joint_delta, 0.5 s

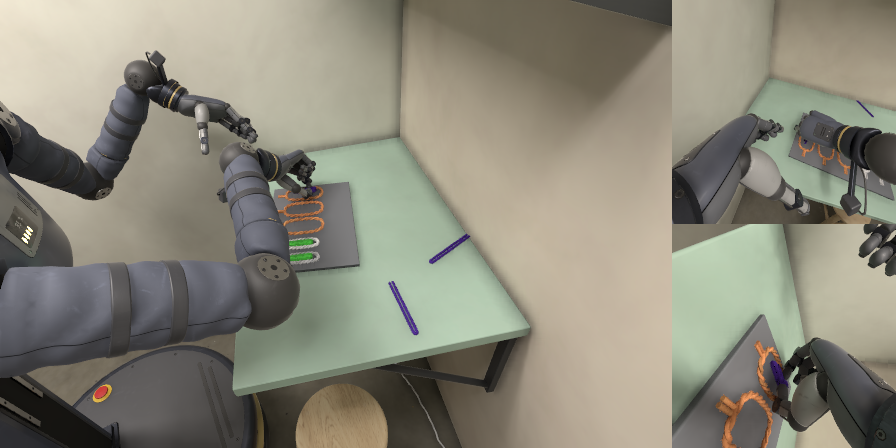R joints 60 4 -79 87 12 -69 10, 589 111 18, 59 -31 -75, 48 88 2, 2, tips 18 33 107, 19 56 109, 7 44 71, -10 41 63, -21 39 57. L joints 10 39 12 130 66 -86 53, 457 231 143, 3 -69 -72, -99 -14 9, 96, tips 15 12 123, 21 -106 124, 4 -106 125, -13 -107 122, -28 -104 102. Torso joints 476. Base. Camera 324 -533 491, 34 69 -65, 86 -51 -10

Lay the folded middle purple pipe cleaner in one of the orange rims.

R498503499503498501501513t500492500i498513498m500500503r500500502l500500502 B500500500
